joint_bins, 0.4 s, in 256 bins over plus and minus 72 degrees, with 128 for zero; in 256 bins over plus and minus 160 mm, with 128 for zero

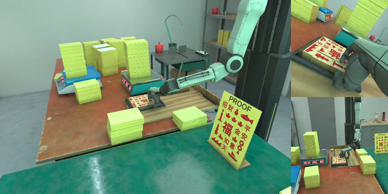R joints 26 5 72 -54 -65 99, 453 -361 809, 11 -28 -95, -24 -94 25, 17, tips 22 31 129, 23 80 131, 8 54 76, -13 52 68. Torso joints 789. Base. Camera 1111 614 1439, -48 -76 -44, -83 55 -4

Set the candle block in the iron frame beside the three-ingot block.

128 128 129 128 128 127 42 128 129 127 128 128 128 128 128 128 128 128 128 128 128 128 128
